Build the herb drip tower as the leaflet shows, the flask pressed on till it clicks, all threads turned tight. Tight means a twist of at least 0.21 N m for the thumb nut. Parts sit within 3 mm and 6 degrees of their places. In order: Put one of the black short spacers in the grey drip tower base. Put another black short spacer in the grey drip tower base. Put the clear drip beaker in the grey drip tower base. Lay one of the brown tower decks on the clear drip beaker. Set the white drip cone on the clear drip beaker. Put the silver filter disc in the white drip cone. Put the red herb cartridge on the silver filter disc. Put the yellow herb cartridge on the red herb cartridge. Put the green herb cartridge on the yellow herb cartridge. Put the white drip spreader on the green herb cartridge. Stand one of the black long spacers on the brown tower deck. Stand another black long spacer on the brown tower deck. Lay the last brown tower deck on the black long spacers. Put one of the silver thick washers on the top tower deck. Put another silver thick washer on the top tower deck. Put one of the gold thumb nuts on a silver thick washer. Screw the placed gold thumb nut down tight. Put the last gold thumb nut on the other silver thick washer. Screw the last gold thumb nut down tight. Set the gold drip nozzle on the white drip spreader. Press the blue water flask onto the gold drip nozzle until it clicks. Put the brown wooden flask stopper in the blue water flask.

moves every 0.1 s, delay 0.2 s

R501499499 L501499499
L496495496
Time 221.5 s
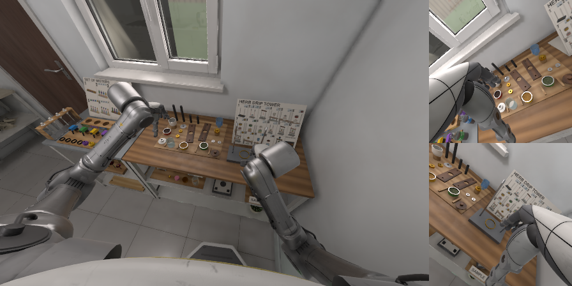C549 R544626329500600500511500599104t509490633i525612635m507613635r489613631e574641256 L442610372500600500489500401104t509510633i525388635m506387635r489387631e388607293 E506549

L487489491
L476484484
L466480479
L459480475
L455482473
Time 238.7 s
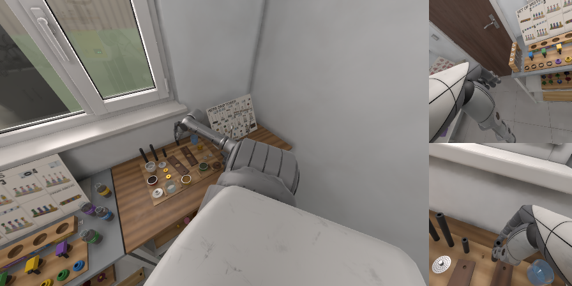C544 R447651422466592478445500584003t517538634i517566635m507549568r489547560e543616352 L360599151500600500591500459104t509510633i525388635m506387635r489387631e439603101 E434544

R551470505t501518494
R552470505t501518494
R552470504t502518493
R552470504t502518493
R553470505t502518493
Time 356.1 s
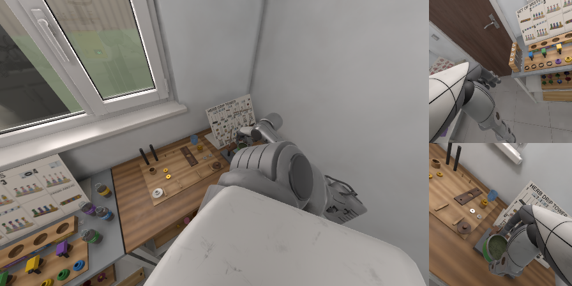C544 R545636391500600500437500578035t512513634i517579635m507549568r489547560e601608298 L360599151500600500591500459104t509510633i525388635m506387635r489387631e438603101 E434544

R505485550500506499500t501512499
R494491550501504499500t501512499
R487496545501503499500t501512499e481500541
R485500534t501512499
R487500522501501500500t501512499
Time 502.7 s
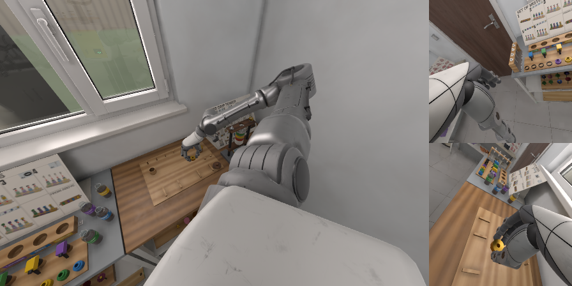C544 R477639371500600502407500462020t515531634i526568635m507566635r489547560e573543366 L360599151500600500591500459104t509510633i525388635m506387635r489387631e439603101 E434544

R533469525499480499500t501512497i498493498
R532470529499480499500t501512497
R531470532499480499500t501512497
R532470534500480499500t501512497e495497503
R535472536500481499500t501512497e491493507
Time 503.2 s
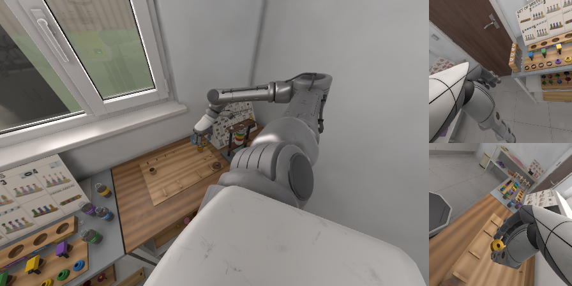C544 R495623386499600501428499430020t515531634i525568636m507566635r489547560e581551360 L360599151500600500591500459104t509510633i525388635m506387635r489387631e439603101 E434544

R538474535500482498500t501512497e491494506
R541478534500483498500t501512497e491495506
R544482533500485498500t501512497e491492506
R544487530500487499500t501512497e493495505
R542492526500490499500t501512497e495498503
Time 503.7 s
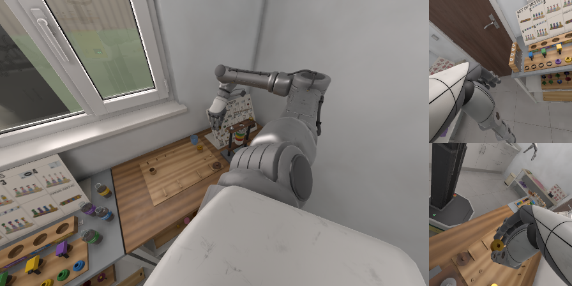C544 R512612401499600501450500413020t515531634i525568636m507566635r489547560e579548362 L360599151500600500591500459104t509510633i525388635m506387635r489387631e439603101 E434544

R535497519500494499500t501512497e496497503
R527500512500497498500t500512497e498498501
R515499506t500512497
R506499501501499499500t500512497
R501499499t500512497
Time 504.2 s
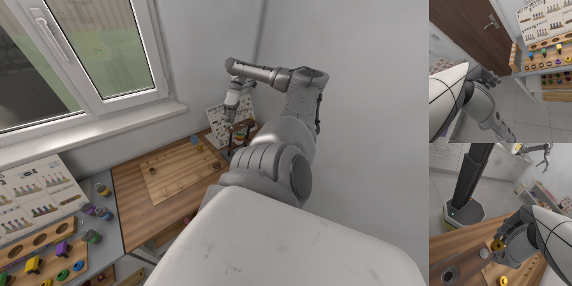C544 R528611410499600500459500409020t515531634i525568636m507566635r489547560e577548362 L360598151500600500591500459104t509510633i525388635m506387635r489387631e438603101 E434544

Rt500512497
Rt500512497
Rt500512497
Rt500512497
R500499498t500512497i499493498
Rt500512497
Rt500512497
Rt500512497
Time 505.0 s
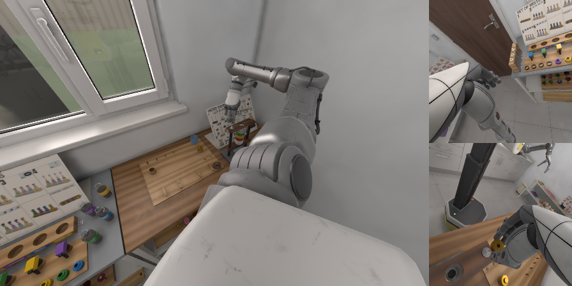C544 R528611410500600501460500408020t515531634i526568635m507566635r489547560e578548362 L360599151500600500591500459104t509510633i525388635m506387635r489387631e439603101 E434544

Rt500512497
R501498499t500512497e501506499
Rt500512497e502519499 Le500500500
Rt500512497e502530498
Rt500512497e500534498
Rt500512497e497529500
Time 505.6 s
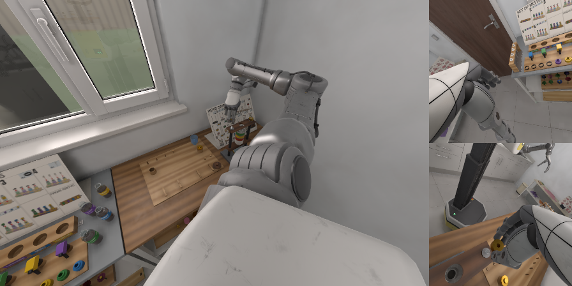C544 R528611410500600501460500409020t515531634i526568635m507566635r489547560e578555362 L360599151500600500591500459104t509510633i525388635m506387635r489387631e439603101 E434544

Rt500512497
Rt500512497
Rt500512497
R501499498t500512497
Rt500512497
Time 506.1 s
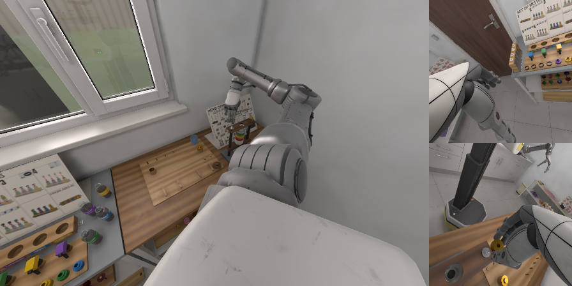C544 R528611410500600501460500408020t515531634i526568635m507566635r489547560e578562362 L360599151500600500591500459104t509510633i525388635m506387635r489387631e439603101 E434544

R501501499t500512497
R500509499500500499500t500512497i499493498e499496501
R500516498t500512497e499492502
R501516498t500512497e500491501
R501511498500500500500t500512497e499492502
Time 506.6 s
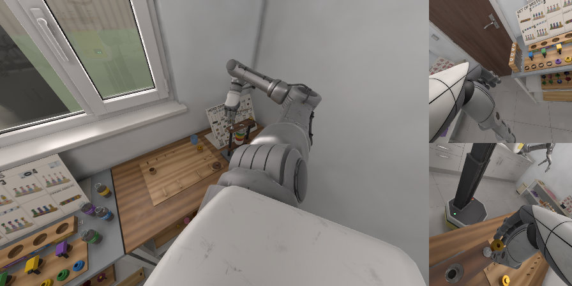C544 R528614410501600500460501408020t515531634i526568635m507566635r489547560e578561362 L360599151500600500591500459104t509510633i525388635m506387635r489387631e439603101 E434544

R501508498t500512497e500493500
R501506499t499512497e499495501
Rt499512497
Rt499512497
Rt499512497
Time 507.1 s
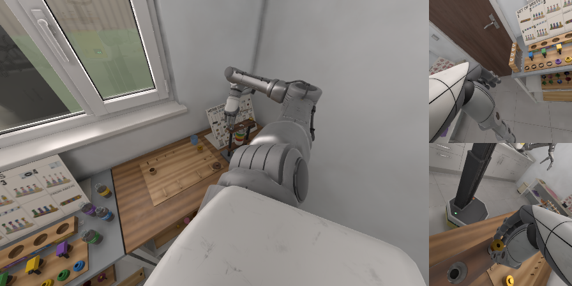C544 R528620410501600500460500408020t515531634i526568635m507566635r489547560e577558362 L360599151500600500591500459104t509510633i525388635m506387635r489387631e439603101 E434544

Rt499512497
R501500499t499512497
R501504498t499512497
R501507498500501501500t499512497
R501505499500503501500t499512497
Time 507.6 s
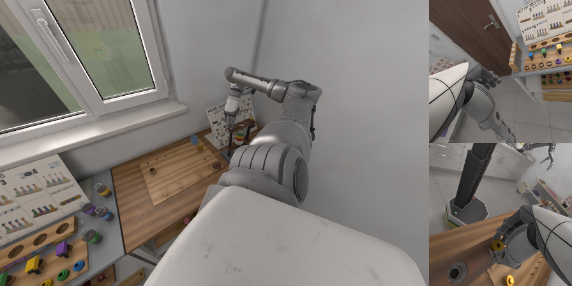C544 R528620410501600500460501408020t515531634i526568635m507566635r489547560e578558362 L360599151500600500591500459104t509510633i525388635m506387635r489387631e439603101 E434544

R502502499500510501500t499512497
R502500498500526500500t499512497
R502500498500541500500t499512497e529505478
R502500498500549500500t499512497
R502499498500550500500t499512497m499496499
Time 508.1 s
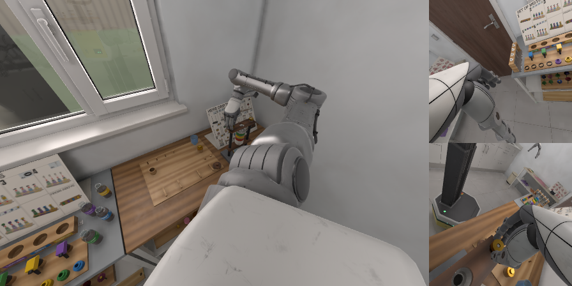C544 R528622410501600500432500427019t515531634i526568635m507566635r489547560e584561357 L360599151500600500591500459104t509510633i525388635m506387635r489387631e439603101 E434544

R502499498500550501500t499512497e535517463
R501500498501550501500t499512497m500496499e532529459
R501500498501551501500t499512497e526538458
R501500498501551501500t499512497e519539461
R501500498501551501500t499511497e512540465
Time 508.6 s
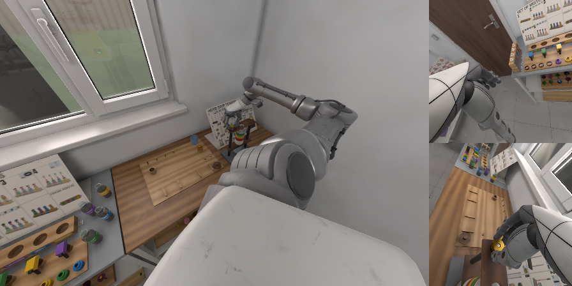C544 R528622410501600500401501515019t515532634i526568635m507567635r489547560e600571339 L360599151500600500591500459104t509510633i525388635m506387635r489387631e439603101 E434544

R501500498501546501500t499508498i499495499m500497499
R500500498501531501500t500502500i500498500m500499500
R500500498501514501500t500499500i500500499m500501500
R500500498500501500500i500500499
R500500498500490500500t500499500i500501500m500501500
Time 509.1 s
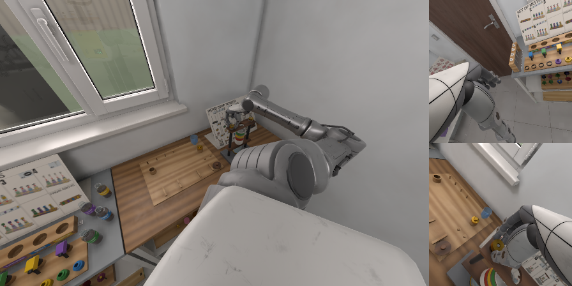C544 R528621410500600500423500564021t515531635i526569636m507568636r489547560e603582329 L360598151500600500591500459104t509510633i525388635m506387635r489387631e438603101 E434544

R501500499500473500500i500501500m500501500e497489511
R501500499500459500500t499497500i500503500m500503500
R500499499500451500500i500504500m500504500
R500498500500450500500m500503499
R500498500499450500500r500498504
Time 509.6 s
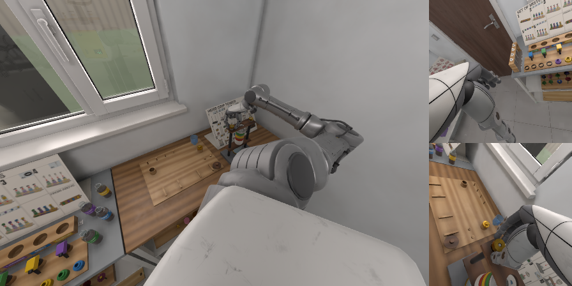C544 R528622410500600501402500519028t515528635i526572635m507572636r489547560e601577336 L360599151500600500591500459104t509510633i525388635m506387635r489387631e438603101 E434544

R500498500499450500500i499500500m500501500r500497507
R500498500499450500500r500497507
R500498499499451499500t501504500i500497500m500499500r500499507
R500498499500450499500t501506500i500495500m500495500e467468536
R501498499500454499500t501506500i500495500e471450532
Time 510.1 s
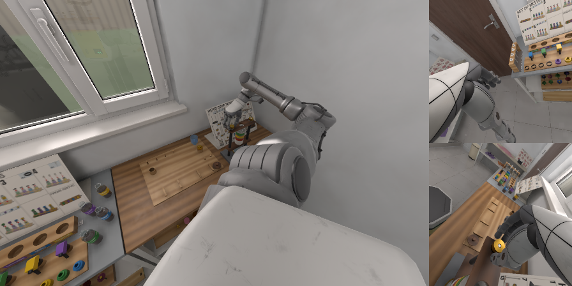C544 R528622410499600500429499430027t515529635i526572636m507573635r489543570e586572353 L360599151500600500591500459104t509510633i525388635m506387635r489387631e438603101 E434544

R501498499500468499500t500500499i500495500m500495500r500500501e479457521
R502498499500483499500i500494500m500495500
R501498499500495499500i500494500m500495500
R501499499500506499500t501507499i499499499m500499499e503496498
R501499499500525499500t501512498i499498498m500498498r500500497
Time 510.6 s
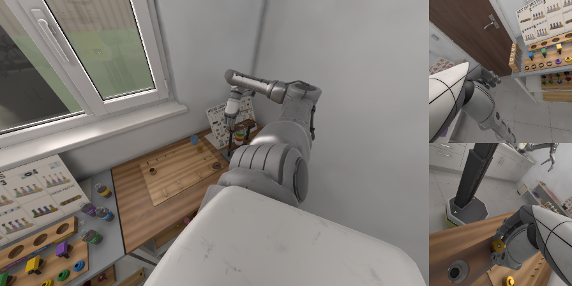C544 R528622410499600500462500408022t515528634i526566636m507567636r489544571e577559363 L360599151500600500591500459104t509510633i525388635m506387635r489387631e439603101 E434544

R501499500500542499500t502515497i499496498m500497498
R502499499500550500500t501513497m500495498r500500497
R501499498501552501500t501512497i499494498r500500497
R501499498501552501500t501511497r500500497e538524460
R501499498500552501500t501511497r500500497e533536458
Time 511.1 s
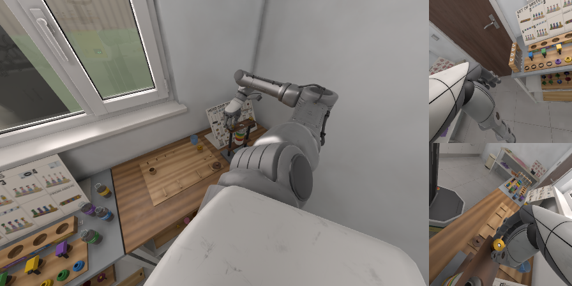C544 R528622410501600500413501452020t515532634i526567635m507568635r489544567e590560352 L360599151500600500591500459104t509510633i525388635m506387635r489387631e438603101 E434544

R501499499500552501500t501511497r500501497e528538457
R501499498501552501500t501511498r500501497e521539459
R501499498501553500500t501511498r500501497e516532464
R500498498501548501500t500508498i499496499m500496498r500500499
R500498499502532501500t500502499i500498499m500498499r500500501
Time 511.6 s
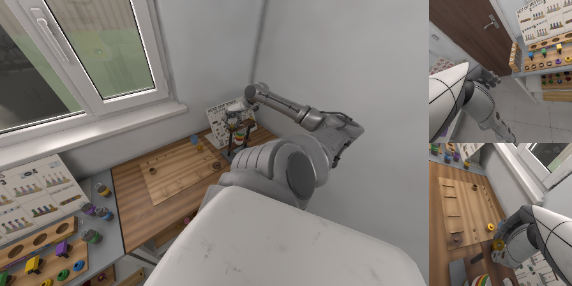C544 R528622410501600499408501540020t516532634i526568635m507569635r489545562e603576333 L360599151500600500591500459104t509510633i525388635m506387635r489387631e438603101 E434544

R500499499502514501500t500499500i500500499m500499500
R500499499501501500500i500501500m500501500
R500499499500490500500t500499500
R501499499500473500500i500501500
R501499499500459500500t500497500i500503500m500503500e491486521
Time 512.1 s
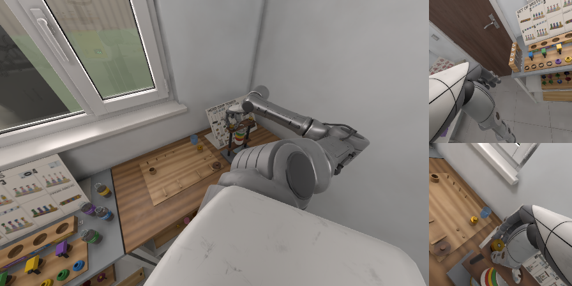C544 R528622410500600500420500560023t515530634i526569635m507570636r489545563e604579329 L360599151500600500591500459104t509510633i525388635m506387635r489387631e438603101 E434544

R500499500500452500500
R500499500499450500500
R500499500499450500500i500502500m500501500r500499504
R500498499499450500500i499502500r500499506
R500498499499449500500r500499506
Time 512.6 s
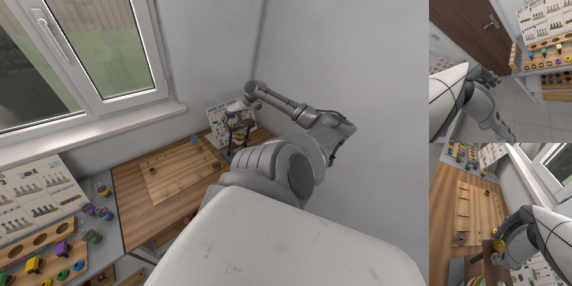C544 R528622410500600501401500484029t515527634i526572635m507573636r489544564e596574343 L360599151500600500591500459104t509510633i525388635m506387635r489387631e438603101 E434544

R500498499499450500500t501503500i500498500m500497500r500500504
R500498500500450499500t501506500i500495500m500494500e466476534
R500498499500453499500r500500501e469458532
R501498499499467499500t500500499i500495500m500494500e476460524
R501498498499483499500t500500499i500495500m500499499e486476512
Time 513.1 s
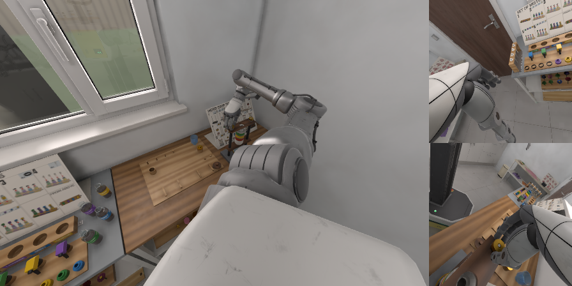C544 R528622410499600500454500411023t515530635i526569635m507569636r489544571e580563360 L360599151500600500591500459104t509510633i525388635m506387635r489387631e438603101 E434544

R502498498500495499500i500497500m500500499e496486503
R502498499501506500500t501507499i499499499m500498499
R502500499500525500500t501512498i499498499m500495499r500500497e516499489
R501500499500541500500t501511498
R501499499500550500500t501511498i499496499m499494498r500500497
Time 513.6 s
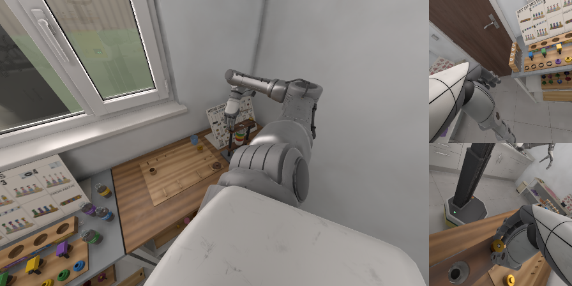C544 R528622410500600500449500414021t515530634i525568635m507567635r489544570e580557361 L360599151500600500591500459104t509510633i525388635m506387635r489387631e439603101 E434544

R501499498500552500500t501511497i499495498r500500497e539516465
R501499498500552501500t501512497r500500497e538528460
R501499498501552501500t501512497r500500497e534537457
R501499499501553501500t501512497m500494498r500501497e528541456
R501499498501553501500t501512497r500501497e521540459
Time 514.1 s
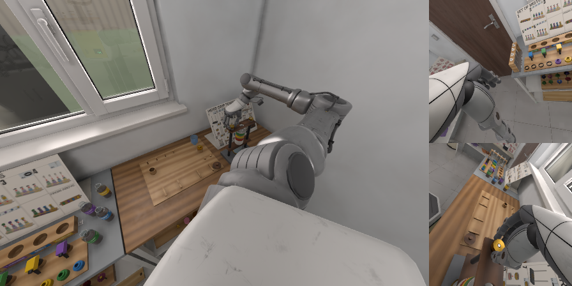C544 R528622410501600500400501495020t515531634i525568635m506567635r489544565e597566344 L360599151500600500591500459104t509510633i525388635m506387635r489387631e438603101 E434544

R501499498501552501500t500511497r500501497e513541463
R500499499501548501500t500511497m500493497r500501498
R500499499501530501500t500510498
R500499498501512501500t500511497r500502499
R500499499t500511497
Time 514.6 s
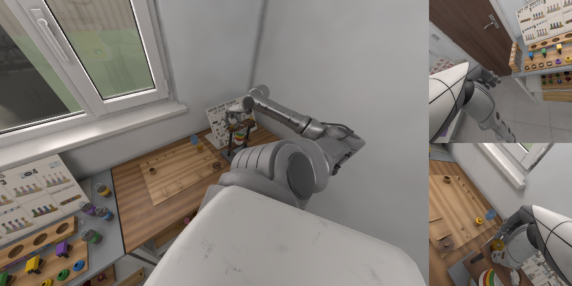C544 R528622410500600500421500561020t515531634i525568635m506567635r489545561e603581329 L360599151500600500591500459104t509510633i525388635m506387635r489387631e438603101 E434544

Rt500511497
Rt500508498i500496499m500495498
R500499499500502500500t500502500i500499500m500499500
Rt500499500i500501500m500501500
R501499498500499500500
R501499498500490500500i500501500m500501500
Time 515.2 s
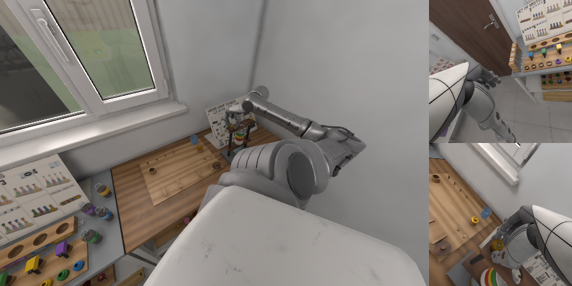C544 R528622410500600500423500564022t515530634i526568635m507568636r489547560e603582329 L360599151500600500591500459104t509510633i525388635m506387635r489387631e438603101 E434544

R501500499500473500500t500499500i500502500m500501500e497490511
R501500500500459500500t500497500i500504500m500503500
R500499500500452500500
R500498500500450500500t500499500i500501500m500502500
R500498500499450500500r500499501
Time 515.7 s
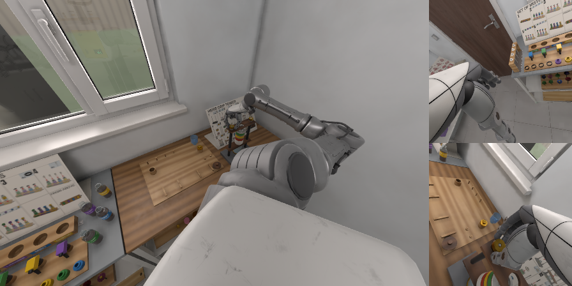C544 R528622410501600500402500519029t515527634i526573635m506572636r489547560e600577336 L360599151500600500591500459104t509510633i525388635m506387635r489387631e438603101 E434544

R500498499499450500500m500502500r500498505
R500498499499451500500i500501500r500497507
R500499499500450500500t500503500i500499500m500497499r500498509
R500498500500450499500t501505500i500496500m500494499e467468536
R501498500500454499500t501505500m500495500e471450532
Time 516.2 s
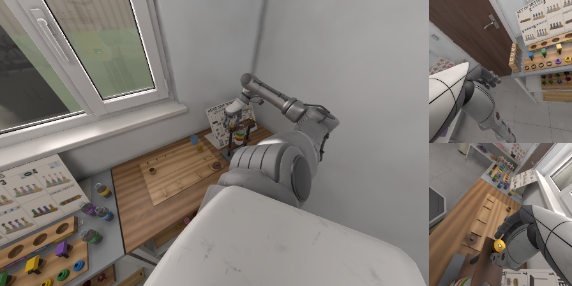C544 R528622410499600501418500443030t515528634i526573635m506574636r489544566e586573353 L360599151500600500591500459104t509510633i525388635m506387635r489387631e438603101 E434544

R501497499499468498500t500500499i500496500m500496500e477457523
R502498498499483499500t500499500i500496500m500496500e487476511
R502498498500495499500t500504500i500499500m500499500
R502498499500506500500t501509499i499498499m500499499r500500498
R501499499500525500500t501510498i499497499m500498499r500500497
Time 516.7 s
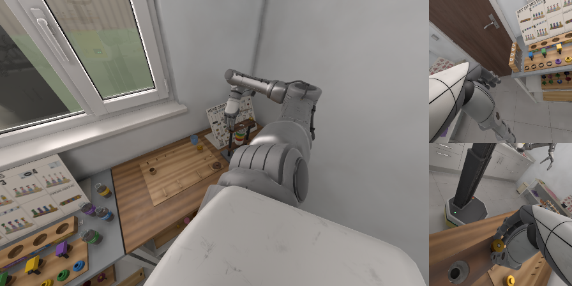C544 R528622410499600500462500408022t515529634i526568636m506566635r489544571e578557363 L360599151500600500591500459104t509510633i525388635m506387635r489387631e439603101 E434544

R501500499500542500500t501510498m500496498r500500497
R501499498500550500500t501510497i500496499r500500497
R501499498500552500500t501511497i499495498m500495498r500500497
R501499498501553500500t501511497r500500497e538521461
R501499498501553501500t500511497r500501497e534536457
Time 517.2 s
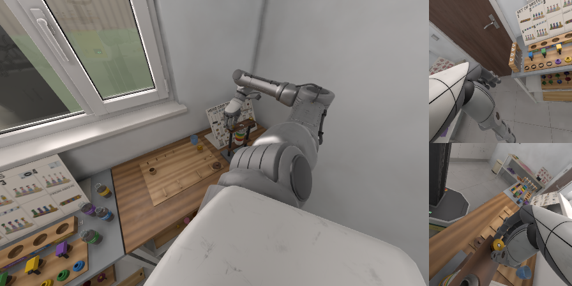C544 R528622410501600500413501451020t515532634i526568635m507567635r489544566e590560352 L360599151500600500591500459104t509510633i525388635m506387635r489387631e439603101 E434544

R501499498501553501500t500511497r500501497e528545455
R501499498501552501500t500511497r500501497e520541459
R501499498501552501500t500510497e516530464
R500499498501548501500t500507498i500496499m500497498
R500498498501532501500t500502500i500499500m500499500r500500501
